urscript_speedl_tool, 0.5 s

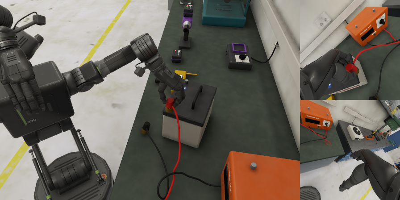R -331 428 490, 0 100 0, 53 0 -85, 96, tips 15 -12 123, 21 106 124, 4 106 125, -13 107 122, -28 104 102. L 68 593 633, -2 100 -4, -94 0 33, 23, tips 16 -28 124, 21 -67 126, 3 -66 126, -12 -58 122, -27 -60 109. Camera 1731, -1 68 74, 100 1 0

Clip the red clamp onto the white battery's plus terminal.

speedl(in_tool([0.000, -0.001, 0.000, 0.00, 0.00, 0.00]), a=5) # right
rq_move(0) # right
set_thumb([0.000, 0.000, 0.000]) # right
set_index([0.000, 0.000, 0.000]) # right
set_middle([0.000, 0.000, 0.000]) # right
set_ring([0.000, 0.000, 0.000]) # right
set_little([0.000, 0.000, 0.000]) # right
speedl(in_tool([-0.090, 0.002, 0.025, -0.01, 0.02, 0.20]), a=5) # left
rq_move(234) # left
set_thumb([0.000, 0.000, 0.000]) # left
set_index([0.000, 0.000, 0.000]) # left
set_middle([0.000, 0.000, 0.000]) # left
set_ring([0.000, 0.000, 0.000]) # left
set_little([0.000, 0.000, 0.000]) # left
